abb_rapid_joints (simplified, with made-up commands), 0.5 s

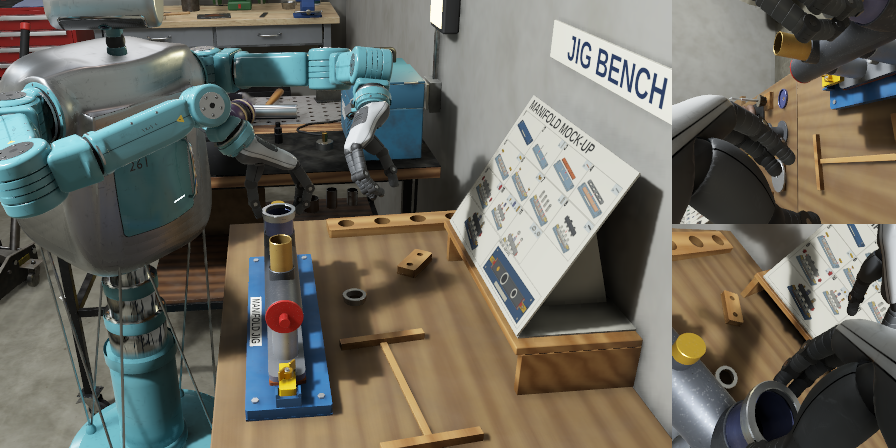R joints 96 36 -76 106 77 -67 22, 508 -55 221, 5 1 -100, 64 77 4, 51, tips 15 12 124, 21 78 125, 4 79 125. L joints 100 21 -78 67 95 -56 -57, 658 43 262, 55 -1 -84, 0 100 -1, 45, tips 15 -17 124, 21 -77 125, 4 -77 125. Torso joints 309. Base. Camera 1221 -918 713, -51 75 -43, 83 56 -1
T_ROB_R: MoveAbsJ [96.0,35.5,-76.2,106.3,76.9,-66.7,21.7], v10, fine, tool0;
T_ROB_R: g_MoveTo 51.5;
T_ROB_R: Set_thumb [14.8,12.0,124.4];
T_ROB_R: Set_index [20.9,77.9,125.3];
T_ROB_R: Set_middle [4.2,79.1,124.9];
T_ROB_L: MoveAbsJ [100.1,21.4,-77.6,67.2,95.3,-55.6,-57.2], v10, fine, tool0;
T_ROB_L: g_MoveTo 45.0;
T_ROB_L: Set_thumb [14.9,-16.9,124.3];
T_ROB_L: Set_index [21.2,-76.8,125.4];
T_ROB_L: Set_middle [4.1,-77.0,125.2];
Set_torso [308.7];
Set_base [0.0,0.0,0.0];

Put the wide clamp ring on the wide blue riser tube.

T_ROB_R: MoveAbsJ [95.9,35.6,-76.2,106.3,76.8,-66.7,21.7], v10, fine, tool0;
T_ROB_R: g_MoveTo 55.5;
T_ROB_R: Set_thumb [14.8,9.4,124.5];
T_ROB_R: Set_index [20.9,79.2,125.4];
T_ROB_R: Set_middle [4.2,81.7,125.4];
T_ROB_L: MoveAbsJ [95.4,25.0,-80.8,74.7,90.6,-53.5,-39.5], v150, fine, tool0;
T_ROB_L: g_MoveTo 58.9;
T_ROB_L: Set_thumb [14.9,-9.9,124.3];
T_ROB_L: Set_index [21.2,-83.8,125.4];
T_ROB_L: Set_middle [4.1,-83.9,125.2];
